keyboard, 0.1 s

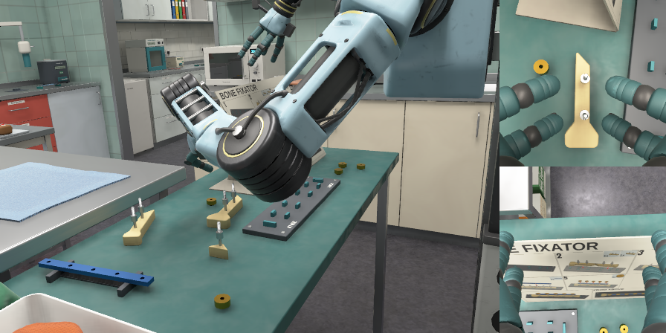R 22 50 1230, -49 82 28, 50 0 87, 112, tips 19 -66 131, 19 66 131, -19 66 131, -19 -66 131. L -72 268 911, 24 78 58, 94 -4 -33, 31, tips 19 24 110, 19 -24 111, -19 -24 111, -19 24 111. Base. Camera 1239, -2 29 96, 100 5 0

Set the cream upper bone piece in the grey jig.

L> d1 f1 w1 z5 index 0 -2 0 middle 0 -2 0 ring 0 2 0
